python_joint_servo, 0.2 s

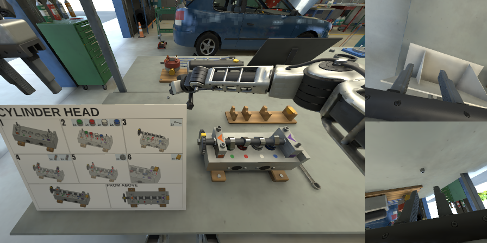R joints 88 17 -103 77 -125 33 55, 631 37 101, 64 45 -62, -51 86 10, 30. L joints 118 69 -90 108 -72 112 -133, 370 330 275, 1 1 -100, 9 -100 0, 50. Torso joints 376. Base. Head 0 47. Camera 120 0 429, 68 0 -73, 0 -100 0
right.servo_j([1.541, 0.293, -1.795, 1.337, -2.175, 0.581, 0.954])
right.gripper.move(0.030)
left.servo_j([2.066, 1.204, -1.564, 1.877, -1.253, 1.956, -2.316])
left.gripper.move(0.050)
torso.move(0.376)
base.move(0.000, 0.000, 0.000)
head.move(0.000, 0.820)

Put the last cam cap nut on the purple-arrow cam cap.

right.servo_j([1.466, 0.168, -1.854, 1.054, -2.099, 0.321, 0.739])
left.servo_j([2.062, 1.208, -1.566, 1.882, -1.256, 1.950, -2.317])
torso.move(0.379)
